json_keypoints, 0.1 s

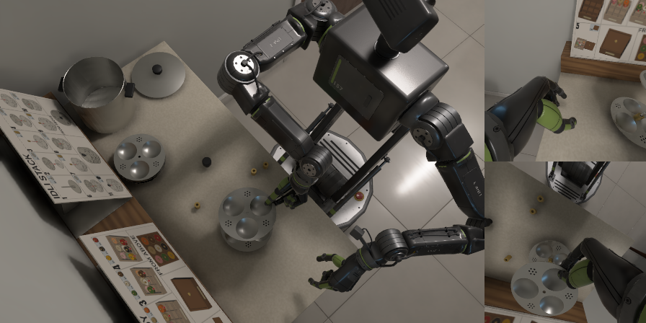R 444 65 152, 83 -14 -54, -53 14 -84, 0, tips 15 35 123, 19 47 124, 5 46 123, -10 43 56, -22 42 51. L 471 288 128, 26 -56 -79, -90 -43 1, 31, tips 15 -15 124, 15 -78 126, 6 -44 74, -10 -40 66, -21 -39 60. Base. Camera 761 267 1349, -26 -27 -93, -76 65 2
{"right": {"points": [344.9, 82.9, 217.5, 449.4, 64.1, 160.7, 438.9, 66.8, 143.9], "thumb": [14.9, 35.0, 123.5], "index": [19.1, 47.1, 124.5], "middle": [5.2, 45.5, 122.7], "ring": [-10.1, 43.1, 55.7], "little": [-21.8, 41.8, 50.8]}, "left": {"points": [439.7, 354.6, 222.6, 448.3, 276.8, 128.2, 493.9, 298.7, 127.9], "thumb": [15.3, -15.3, 124.3], "index": [15.1, -78.1, 125.7], "middle": [6.0, -43.7, 74.3], "ring": [-9.7, -40.4, 65.8], "little": [-21.0, -39.4, 59.6]}, "base": [0.0, 0.0, 0.000]}

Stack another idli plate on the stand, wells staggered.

{"right": {"points": [343.5, 85.8, 209.8, 448.1, 67.0, 153.3, 437.6, 69.7, 136.5], "thumb": [17.3, 54.9, 115.5], "index": [19.2, 34.4, 118.7], "middle": [5.0, 41.5, 120.6], "ring": [-10.2, 43.4, 55.5], "little": [-21.1, 41.0, 51.5]}, "left": {"points": [439.5, 354.9, 222.2, 448.3, 277.3, 127.7, 493.7, 299.0, 127.4], "thumb": [15.4, -14.8, 124.3], "index": [15.0, -78.3, 125.7], "middle": [5.9, -43.9, 74.2], "ring": [-9.8, -40.5, 65.7], "little": [-21.1, -39.4, 59.3]}, "base": [0.0, -0.1, 0.000]}
